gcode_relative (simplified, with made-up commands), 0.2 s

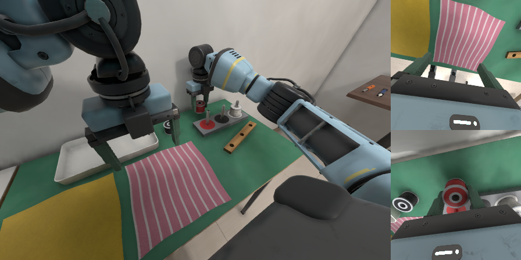R 673 -333 822, 0 0 -100, 4 -100 0, 52. L 429 -50 938, 0 0 -100, 0 -100 0, 110. Base. Camera 236 -43 1146, 64 -39 -67, -52 -85 0

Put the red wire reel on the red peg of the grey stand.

T1 G91 G1 X-22.8 Y5.3 Z35.7 A-0.1 B-0.1 C7.3 S41.9
